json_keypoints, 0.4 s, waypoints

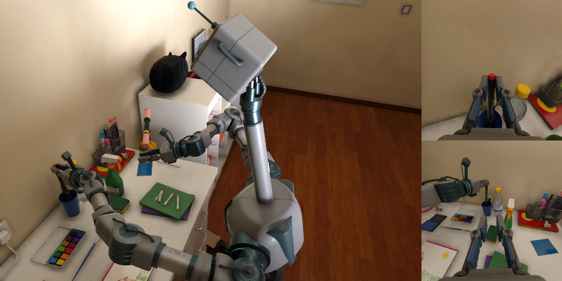R 557 -145 286, 92 25 -29, 26 -96 0, 19. L 868 -23 246, 94 -30 -18, -31 -95 0, 14. Base. Camera 68 710 1053, 20 -79 -58, -96 -27 4
{"right": {"points": [446.2, -175.7, 321.3, 551.6, -126.3, 286.2, 562.0, -164.3, 286.1]}, "left": {"points": [755.1, 13.0, 267.5, 862.3, -39.3, 245.7, 872.7, -6.7, 245.9]}, "base": [0.0, 0.0, 0.000]}

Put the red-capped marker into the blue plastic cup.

{"right": {"points": [446.0, -176.0, 321.3, 551.5, -126.6, 286.2, 561.9, -164.5, 286.1]}, "left": {"points": [759.2, 23.8, 223.4, 868.1, -27.6, 212.3, 877.3, 0.3, 212.4]}, "base": [-0.1, 0.1, 0.000]}
